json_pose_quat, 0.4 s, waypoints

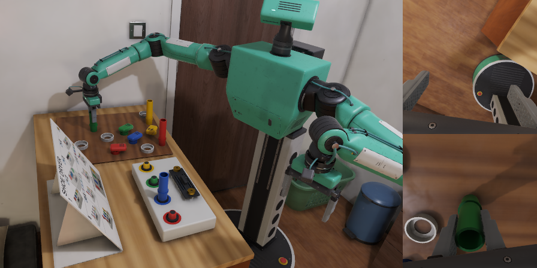R 472 -665 77, -2 0 -100, -21 -98 1, 30. L 453 397 281, 0 1 -100, 0 -100 -1, 110. Base. Camera 1152 627 833, -65 -58 -49, -70 70 11
{"right": {"position": [0.472, -0.665, 0.077], "rotation": [0.002, 0.995, -0.104, -0.010], "gripper": 0.030}, "left": {"position": [0.453, 0.397, 0.281], "rotation": [0.003, -1.000, 0.000, 0.002], "gripper": 0.110}, "base": [0.000, 0.000, 0.000]}

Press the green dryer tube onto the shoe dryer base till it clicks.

{"right": {"position": [0.473, -0.653, 0.093], "gripper": 0.000}, "left": {"position": [0.454, 0.396, 0.281], "rotation": [0.002, -1.000, 0.000, 0.002]}}
